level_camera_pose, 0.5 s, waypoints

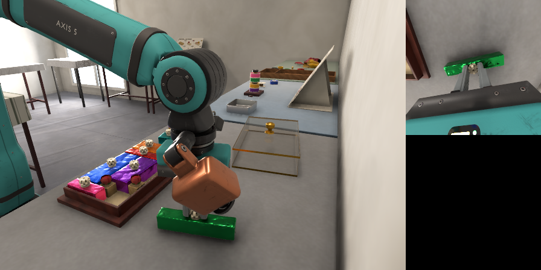R -16 286 356, 0 100 0, 98 0 -22, 20. Camera 1137, 0 38 93, 100 1 0
R496571339500600500598500478020

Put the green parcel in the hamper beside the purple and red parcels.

R493554344500600498599500511000
